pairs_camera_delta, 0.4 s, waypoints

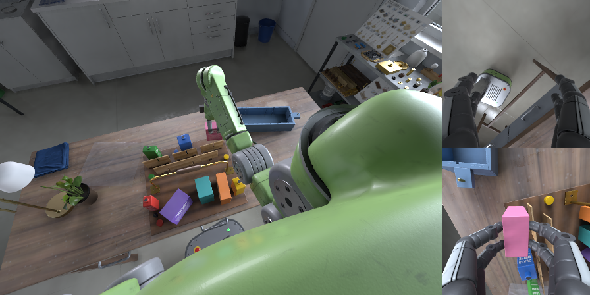R -35 -100 776, 0 50 87, 12 86 -49, 37, tips 18 -26 146, 18 27 146, -18 26 146, -18 -26 146. L -533 614 389, 0 50 87, -84 -48 27, 126, tips 18 74 147, 18 -74 147, -18 -74 147, -18 74 147. Base. Head -30 60. Camera 769, 0 -50 -87

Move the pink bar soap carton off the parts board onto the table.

R: position x=+14 y=-12 z=-21 rotation rx=-0.1 ry=+0.8 rz=+1.2 grip=-15 thumb thumb_x=+0 thumb_y=+7 thumb_z=-2 index index_x=+0 index_y=-10 index_z=-3 middle middle_x=+0 middle_y=-10 middle_z=-3 ring ring_x=+0 ring_y=+10 ring_z=-3 | L: position x=+0 y=+0 z=+0 | base forward=+0 left=+0 turn_left=+0.0
